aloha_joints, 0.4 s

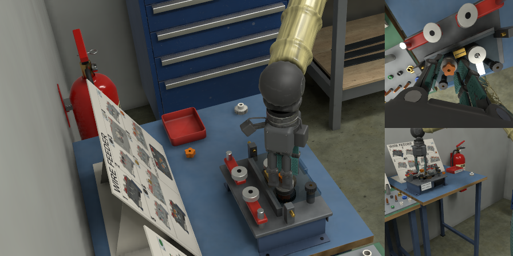R joints 139 20 39 85 -40 -74 92, 809 -125 144, 0 0 -100, -83 -56 0, 36. Torso joints 442. Camera 1400 611 1009, -37 -70 -61, -84 54 -11
[2.424, 0.357, 0.689, 1.491, -0.705, -1.285, 1.611, 0.32, 0.442]

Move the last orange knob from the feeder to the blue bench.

[2.401, 0.385, 0.736, 1.493, -0.751, -1.305, 1.434, 0.00, 0.443]
